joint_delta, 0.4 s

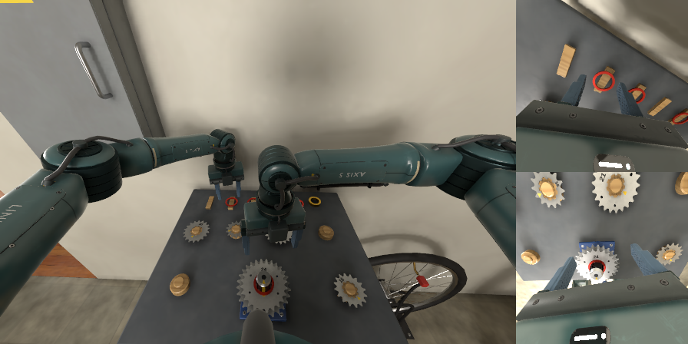R joints 93 23 -92 115 -87 88 -97, 353 -30 109, -1 1 -100, 16 -99 -1, 100. L joints 91 13 -107 54 -79 77 -127, 593 103 42, 0 0 -100, 23 -97 0, 57. Torso joints 416. Base. Head 0 35. Camera 117 0 480, 81 0 -58, 0 -100 0

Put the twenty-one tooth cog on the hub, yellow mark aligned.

R476520489386476491194500 L500500500499500500500500 B500500500 E500500
